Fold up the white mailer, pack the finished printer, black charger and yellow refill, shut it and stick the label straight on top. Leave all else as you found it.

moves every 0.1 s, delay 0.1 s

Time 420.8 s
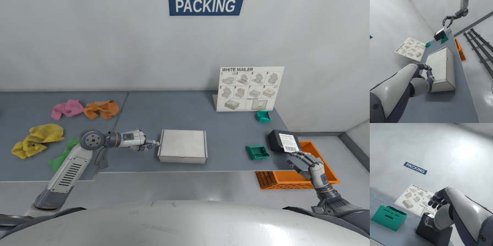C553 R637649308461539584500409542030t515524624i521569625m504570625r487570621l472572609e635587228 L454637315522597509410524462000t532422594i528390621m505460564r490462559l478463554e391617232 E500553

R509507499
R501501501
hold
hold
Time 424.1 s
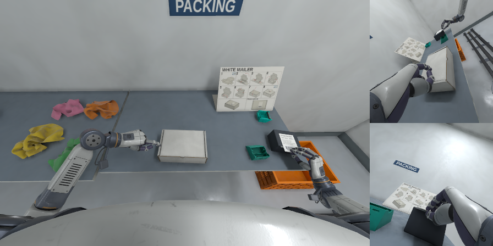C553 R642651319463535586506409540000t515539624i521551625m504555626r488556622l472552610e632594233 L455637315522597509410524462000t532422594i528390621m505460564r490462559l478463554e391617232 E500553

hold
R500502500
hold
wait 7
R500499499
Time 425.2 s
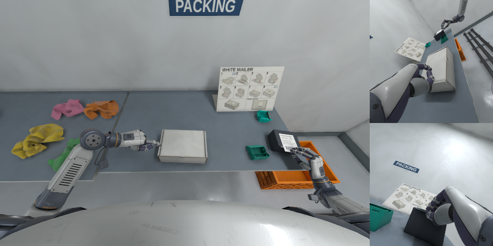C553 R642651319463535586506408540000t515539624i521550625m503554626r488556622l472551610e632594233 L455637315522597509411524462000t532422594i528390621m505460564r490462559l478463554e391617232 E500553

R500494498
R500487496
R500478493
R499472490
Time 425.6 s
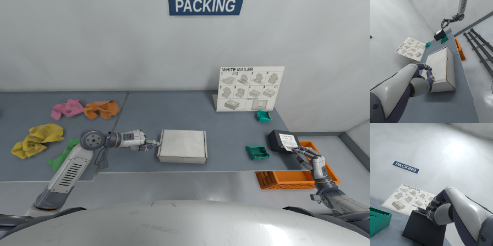C553 R642646318463535586506409540000t515540624i521551625m503552625r488554621l473549609e635587230 L455637314522597509410524462000t532422594i528390621m505460564r490462559l478463554e391617231 E500553

R498469492t501506498i500496498m501497498
R498477495
R499488499
Rm500498499
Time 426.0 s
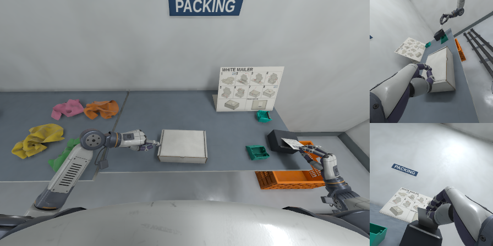C553 R642637315463535586506409540000t516540624i521552625m504552625r488554621l473549609e640575230 L455637314522597509411524462000t532422594i528390621m505460564r490462559l478463554e391617231 E500553

hold
hold
R484494498500499499500
R467489497500499498500
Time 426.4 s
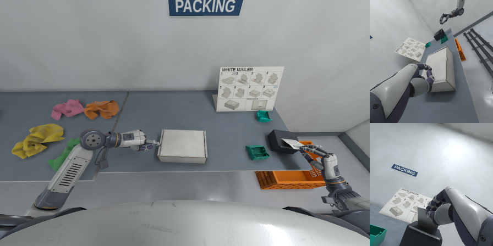C553 R639636315463535586506409540000t515540624i521552625m504552625r488554621l473549609e640574230 L455637315522597509410524462000t532422594i528390621m505460564r490462559l478463554e391617232 E500553

R452488496502499498500
R446491496503499499500
R442494496505500501500
R443496497506500502500t500507498i499494498m500497499 L500500500
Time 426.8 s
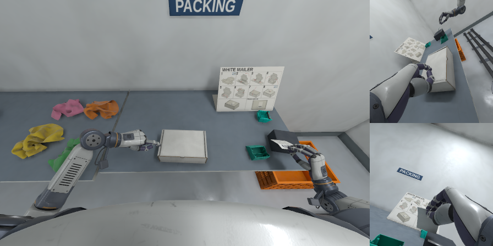C553 R618632313463532587504407537000t515540624i521552625m504552625r488554621l473549609e642567231 L455637315522597509410524462000t532422594i528390621m505460564r490462559l478463554e391617231 E500553

R442498498507500503500t500508498e493524487
R442498498508500504500t500509497e489532485
R442499498508501504500t501509497i500493497e485538484
R442499498508501504500m501496498
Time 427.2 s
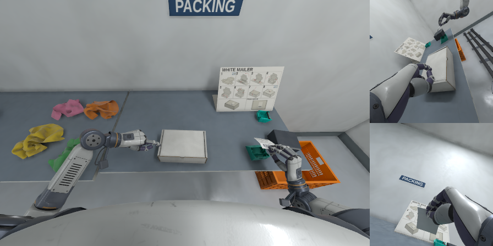C553 R594631312463521590510404526000t515540624i521552625m504552626r488554621l473549609e637580225 L455637315522597509410524462000t532422594i528390621m505460564r490462559l478463554e391617231 E500553

R443499498507500504500
R442500499506499503500
R442500500504499502500
R442499501503499501500
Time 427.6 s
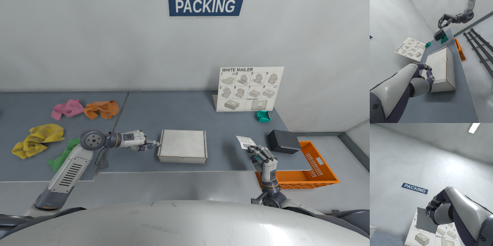C553 R569630312462511592514403518000t516540624i521551625m505552626r488554621l473549609e628597220 L455637315522597509410524462000t532422594i528390621m505460564r490462559l478463554e391617231 E500553

R442499502502498500500
R443500503501497499500e475531503
R443500505500496499500
R443500507500495498500 L502500503
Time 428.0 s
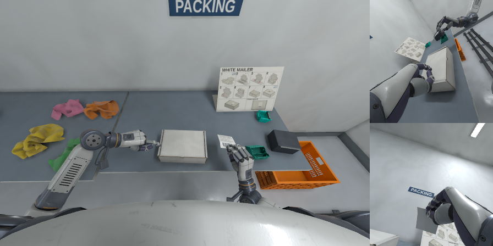C553 R545630312460510591513402516000t516540624i521551625m505552626r488554621l473549609e616611220 L455637315522597509410524462000t532422594i528390621m505460564r490462559l478463554e391617231 E500553

R443501509500495497500 L509501516
R443501510500495497500 L517503531499501501500
R444503512500494497500 L523504542499502502500
R444504513499494498500e468524519 L526504547499502503500
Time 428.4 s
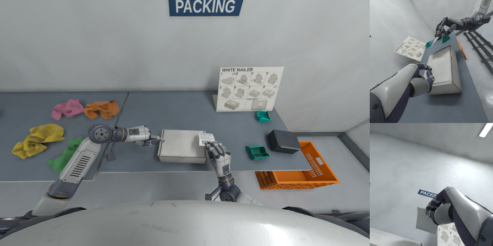C553 R521629316454510588509402516000t516540624i521551625m505552626r488554621l473549609e603622223 L461638326521597508410522464000t532422594i528390621m505460564r490462559l478463554e396620245 E500553

R449506512499494498500 L525503545499502503500
R457507509500495498500 L522502538500502502500
R475506505500497498500 L513501522
Rt500507498i499494498
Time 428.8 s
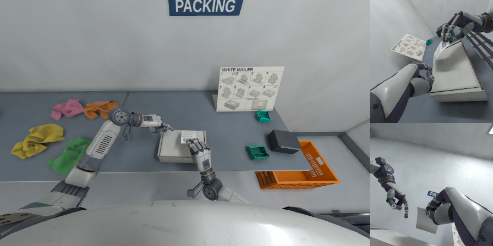C553 R504631319450512586506402517000t516540624i521551625m505552626r488554621l473549609e592629229 L469639341518598506408519466000t532422594i528390621m505460564r490462559l478463554e404621262 E500553

R499501499t500506498i499495498
Rm500497498 L500500499500500500500
L500500500
hold
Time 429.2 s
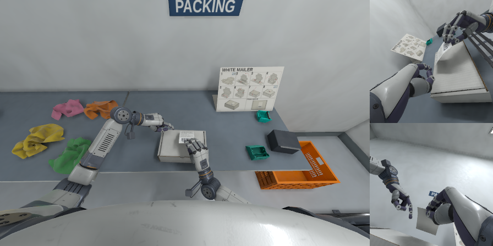C553 R503632319449512585505402517000t515540624i521552625m504552625r488554621l473549609e592629230 L469639341518598506408519466000t532422594i528390621m505460564r490462559l478463554e404621262 E500553

hold
hold
L499500499
hold
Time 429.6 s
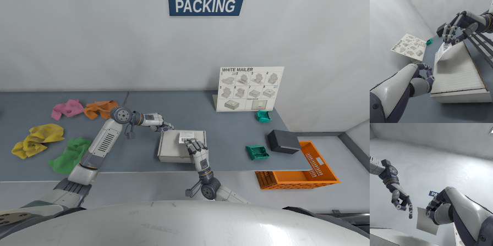C553 R504632319449512585505402517000t515540624i521552625m504552625r488554621l473549609e592629230 L469639341518598507408519466000t532422594i528390621m505460564r490462559l478463554e404621262 E500553

hold
hold
R499505502498500500500
R498510504496500500500 L502501499
R498513503495500500500 L509503498
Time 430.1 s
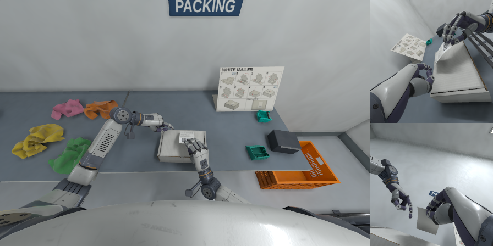C553 R503633320449514585505402519000t515540624i521552625m504552625r488554621l473549609e591629230 L469639341518598507408519466000t532422594i528390621m505460564r490462559l478463554e404621262 E500553

R499513501494500500500 L518505496
R500512498493500500500 L522507495e514508500
R500511495491500500500 L523508495e515509499
R499510493489500500500 L523509495e514508499
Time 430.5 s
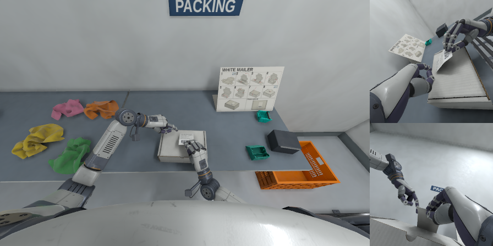C553 R503639320449522583505404528000t515540624i521552625m504552625r488554621l473549609e590630227 L476642339518598506408519466000t532422594i528390621m505460564r490462559l478463554e409624262 E500553

R499510494488500500500 L522510495e513506498
R500506496492500500500 L520513495e512506497
L517513495e511506497
L511509497
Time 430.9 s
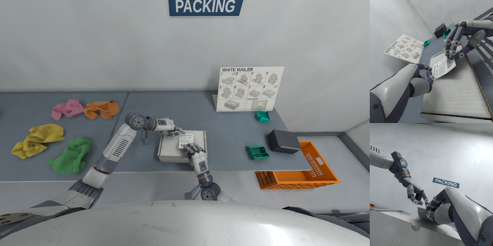C553 R503642318449533580505409540000t515540624i521552625m504552625r488554621l473549609e590629223 L485646337518598506408519466000t532422594i528390621m505460564r490462559l478463554e414627261 E500553

hold
L500500500
hold
hold
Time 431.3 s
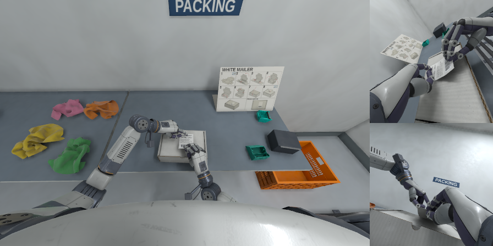C553 R503642318449533580505409540000t515540624i521552625m504552625r488554621l473549609e590629222 L487648337518598506408519466000t532422594i528390621m505460564r490462559l478463554e415627261 E500553

L500505500
L500510500
L500512500
L500511500
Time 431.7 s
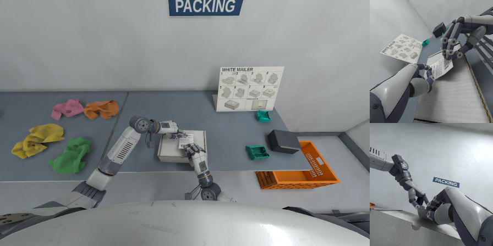C553 R503642318449532580505409540000t515540624i521552625m504552625r488554621l473549609e590629222 L487650337518598507408519466000t532422594i528390621m505460564r490462559l478463554e415627260 E500553

L500507500
Li500501501
L500502500i500502501
L500502500500500501500
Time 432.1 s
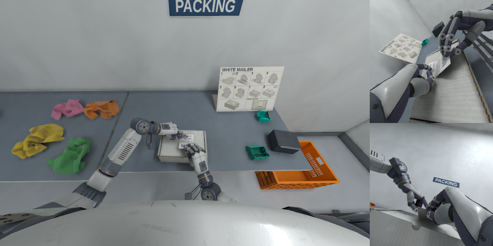C553 R503642318449532580505409540000t515540624i521552625m504552625r488554621l473549609e590629223 L487652337519598507408520466000t532422594i529389621m505460564r490462559l478463554e415627260 E500553

hold
L500503500i500503501
L500504500
L500505500
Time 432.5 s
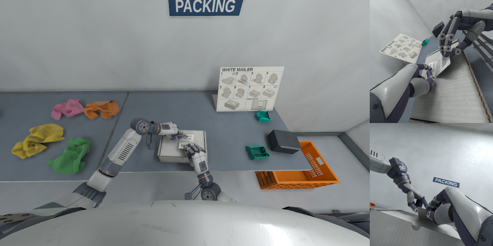C553 R503642318449532580505409540000t515540624i521552625m504552625r488554621l473549609e590629223 L487652337519598507408520466000t532422594i529389621m505460564r490462559l478463554e415627260 E500553

Li500503502
Li500504502
hold
hold
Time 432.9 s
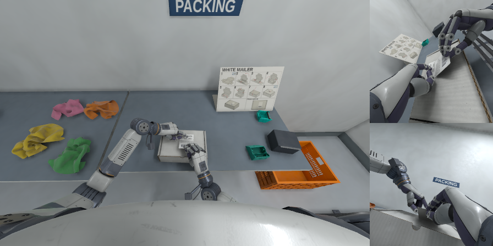C553 R503642318449532580505409540000t515540624i521552625m504552625r488554621l473549609e590629223 L487652337520598507408521466000t532422594i529389621m505460564r490462559l478463554e415627259 E500553

L500505500
L500507500i499505502
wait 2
Rt501505498i500496499m500498499
Rt500502500i500499500m500499500 Li499506502
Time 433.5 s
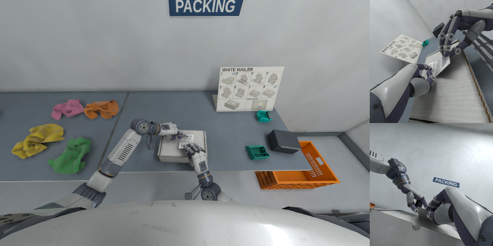C553 R503642318449532580505408540000t515540624i521552625m504552625r488554621l473549609e590629223 L487653337521598507408522466000t532422594i529389621m505460564r490462559l478463554e415628259 E500553

Rt500499500i500501500m500501500r500501500l500501500
Rt500497500i500504500m500503500r500504500l500504500 Li499507502
Rt500495500i500506500m500506500r500506500l500505500
Rt500491500i500510500m500509500r500507500l499512500
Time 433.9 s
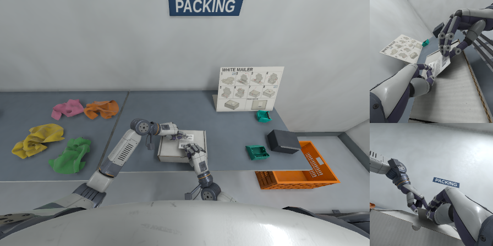C553 R503642318449532580505408540001t515538624i521554625m504554625r488556621l473551609e590629223 L487653337521598507408522466000t532422594i529389621m505460564r490462559l478463554e415628259 E500553

Rt500490500i500507500l500509500
Rt501491500 Li499507503
Rm500502500l500506500
Rr500501500 Li499508503
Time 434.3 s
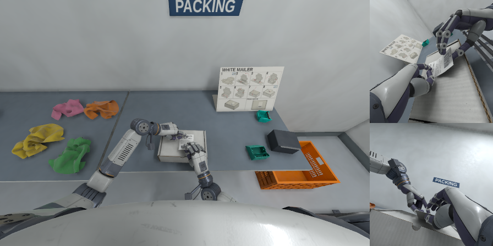C553 R503642318449532580505408540020t515527624i521562625m504562625r488562621l473562609e590629223 L487653337521598507408522466000t532422594i529389621m505460564r490462559l478463554e415628259 E500553

hold
Rt501501500l500501500
Li499508503
Rt501502500 L499506500
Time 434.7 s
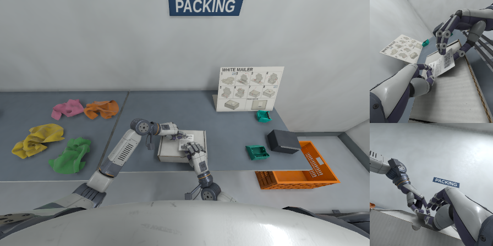C553 R503642318449532580505408540021t515527624i521562625m504562625r488563621l472565609e590629223 L487653337521598507408522466000t532422594i529389621m505460564r490462559l478463554e415628259 E500553

R500500500t501503500 Li499508503
R500500497
R500500494t501503500 Li499509503
R500500491t501503500
